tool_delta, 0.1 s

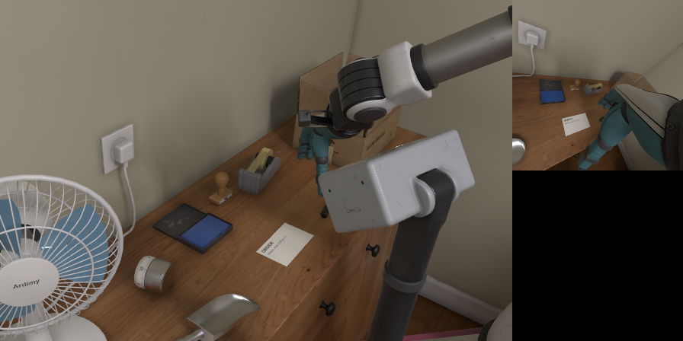R 142 513 810, 0 100 0, -19 0 98, 96, tips 15 -12 123, 21 106 124, 4 106 125, -13 107 122. Camera 781, 4 54 84, 100 -8 0

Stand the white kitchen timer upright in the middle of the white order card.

Rt500501500i500499500m500499500r500499500
